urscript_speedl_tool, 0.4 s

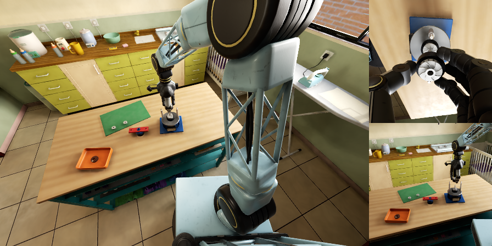R -98 573 581, 0 100 0, -12 0 99, 49, tips 0 -36 176, 30 19 178, 0 36 178, -30 19 178. Camera 784, 0 79 61, 100 0 0

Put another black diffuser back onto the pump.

speedl(in_tool([0.000, -0.003, 0.114, 0.00, 0.00, 0.00]), a=5)
rq_move(199)
set_thumb([0.000, 0.004, -0.002])
set_index([0.000, 0.000, 0.000])
set_middle([0.000, 0.000, 0.000])
set_ring([0.000, -0.002, -0.002])
